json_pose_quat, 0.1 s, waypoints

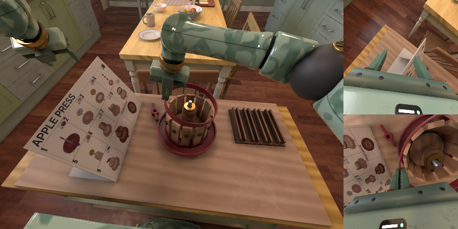R 519 73 241, 0 16 -99, 0 -99 -16, 3. L 557 424 334, 52 24 -82, 43 -90 1, 72. Base. Head 7 52. Camera 162 9 596, 62 7 -78, 12 -99 0
{"right": {"position": [0.519, 0.073, 0.241], "rotation": [0.082, -0.997, 0.002, 0.001], "gripper": 0.003}, "left": {"position": [0.557, 0.424, 0.334], "rotation": [0.063, -0.930, -0.210, -0.293], "gripper": 0.072}, "base": [0.000, 0.000, 0.000], "head": [0.118, 0.902]}

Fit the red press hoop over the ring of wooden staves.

{"right": {"position": [0.520, 0.073, 0.220], "rotation": [0.082, -0.997, 0.004, 0.000], "gripper": 0.000}, "left": {"position": [0.557, 0.423, 0.335], "rotation": [0.063, -0.931, -0.209, -0.293]}, "head": [0.115, 0.901]}
